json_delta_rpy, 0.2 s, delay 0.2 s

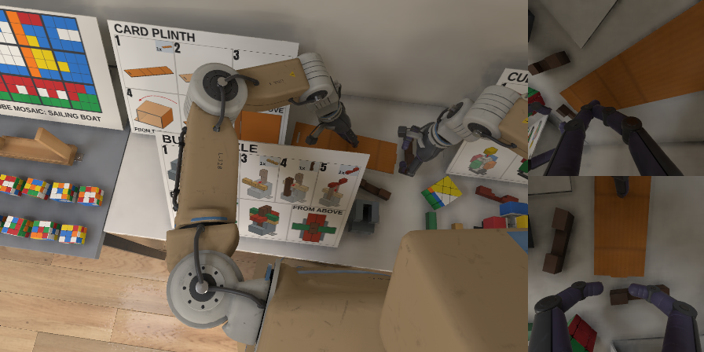R 455 -65 837, 0 18 -98, 100 1 0, 32, tips 0 -25 130, 0 24 131. L 472 95 840, 8 -42 -90, 48 81 -33, 0, tips 0 -26 137, 0 -33 156. Base. Camera 52 216 1691, 29 6 -95, 25 -97 1

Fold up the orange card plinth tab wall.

{"right": {"position": {"x": 0.3, "y": 0.2, "z": -0.7}, "grip": 0.26}, "left": {"position": {"x": 0.5, "y": -0.7, "z": -5.2}}}
